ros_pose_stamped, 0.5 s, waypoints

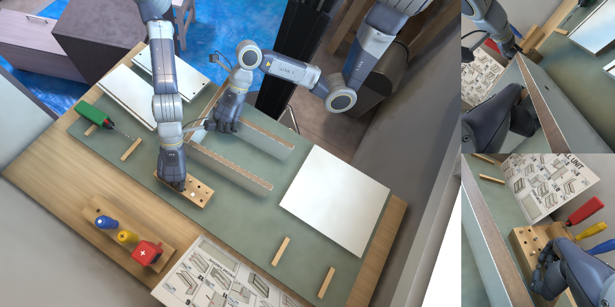R 623 -16 66, 0 1 -100, 81 58 0, 8, tips 17 31 106, 18 63 107, 6 43 74, -10 41 66, -21 39 59. L 400 -5 70, -2 16 -99, -100 0 2, 10, tips 8 -34 123, 20 -59 125, 4 -58 125, -13 -57 122, -28 -56 109. Base. Camera 751 179 840, -33 -14 -93, -55 83 7
right_pose: {position: {x: 0.6231, y: -0.0160, z: 0.0661}, orientation: {x: -0.457, y: -0.889, z: -0.003, w: 0.002}}
right_gripper: {position: 0.0075}
right_thumb: {thumb_x: 0.0171, thumb_y: 0.0305, thumb_z: 0.1062}
right_index: {index_x: 0.0178, index_y: 0.0630, index_z: 0.1072}
right_middle: {middle_x: 0.0060, middle_y: 0.0431, middle_z: 0.0740}
right_ring: {ring_x: -0.0099, ring_y: 0.0407, ring_z: 0.0662}
right_little: {little_x: -0.0212, little_y: 0.0385, little_z: 0.0593}
left_pose: {position: {x: 0.3995, y: -0.0046, z: 0.0698}, orientation: {x: -0.703, y: 0.706, z: 0.063, w: 0.051}}
left_gripper: {position: 0.0097}
left_thumb: {thumb_x: 0.0077, thumb_y: -0.0339, thumb_z: 0.1232}
left_index: {index_x: 0.0205, index_y: -0.0589, index_z: 0.1251}
left_middle: {middle_x: 0.0044, middle_y: -0.0584, middle_z: 0.1248}
left_ring: {ring_x: -0.0131, ring_y: -0.0572, ring_z: 0.1221}
left_little: {little_x: -0.0279, little_y: -0.0559, little_z: 0.1088}
base: {forward: 0.0000, left: 0.0000, turn_left: 0.000}

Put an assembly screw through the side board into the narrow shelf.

right_pose: {position: {x: 0.6220, y: -0.0173, z: 0.0603}, orientation: {x: -0.457, y: -0.889, z: 0.001, w: 0.003}}
right_gripper: {position: 0.0000}
right_thumb: {thumb_x: 0.0171, thumb_y: 0.0355, thumb_z: 0.1066}
right_index: {index_x: 0.0181, index_y: 0.0566, index_z: 0.1077}
right_middle: {middle_x: 0.0060, middle_y: 0.0433, middle_z: 0.0741}
right_ring: {ring_x: -0.0099, ring_y: 0.0409, ring_z: 0.0662}
right_little: {little_x: -0.0208, little_y: 0.0386, little_z: 0.0592}
left_pose: {position: {x: 0.3987, y: -0.0049, z: 0.0677}, orientation: {x: -0.701, y: 0.708, z: 0.067, w: 0.051}}
left_gripper: {position: 0.0000}
left_thumb: {thumb_x: 0.0171, thumb_y: -0.0818, thumb_z: 0.0933}
left_index: {index_x: 0.0194, index_y: -0.0323, index_z: 0.1119}
left_middle: {middle_x: 0.0050, middle_y: -0.0452, middle_z: 0.1179}
left_ring: {ring_x: -0.0121, ring_y: -0.0509, ring_z: 0.1198}
left_little: {little_x: -0.0265, little_y: -0.0539, little_z: 0.1089}
base: {forward: 0.0000, left: -0.0001, turn_left: 0.000}
